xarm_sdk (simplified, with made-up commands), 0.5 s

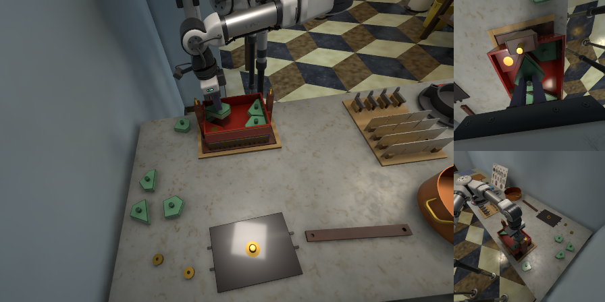R 572 -80 160, 0 14 -99, -100 -3 0, 14. Base. Camera 1078 -57 623, -56 -2 -83, 9 99 -9
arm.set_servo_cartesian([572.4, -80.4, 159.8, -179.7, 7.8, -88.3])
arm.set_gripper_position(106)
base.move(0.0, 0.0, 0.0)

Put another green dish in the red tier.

arm.set_servo_cartesian([573.8, -80.4, 150.3, -179.7, 7.7, -88.2])
arm.set_gripper_position(0)
base.move(0.2, 0.2, 0.0)
